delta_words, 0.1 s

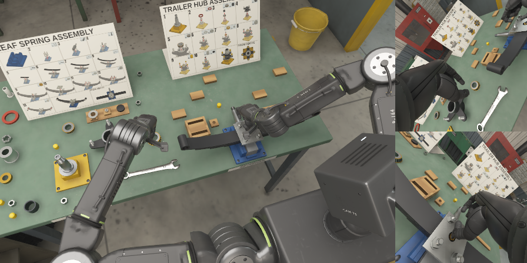R 185 860 514, -3 100 7, -41 -8 91, 14, tips 14 21 90, 14 58 92, 5 37 62, -9 34 56, -18 33 50. L -114 755 399, 0 100 1, -13 1 -99, 6, tips 12 -26 104, 13 -52 105, 5 -36 63, -8 -34 56, -18 -33 50. Base. Camera 988, 3 88 48, 100 -3 0

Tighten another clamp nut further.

R right 11 up 6 near 7 ccw 12t500500500i500500500m500500500r500500500l500500500 L right 0 tipaway 0t500500500i500499500m500500499r500500499l500500500 B500500500
